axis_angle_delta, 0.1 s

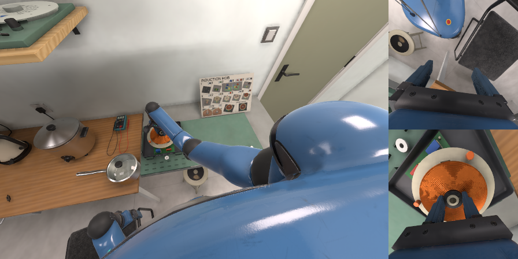R 624 -52 894, -1 1 -100, 73 68 0, 42. L 221 248 861, 0 0 -100, -20 98 0, 94. Base. Camera 95 -32 1620, 51 -26 -82, -45 -89 0

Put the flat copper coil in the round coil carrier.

right position: -0.1 -0.1 0.0; gripper: 6.0
left position: 0.0 0.0 0.0
base: 0.0 0.0 0.0
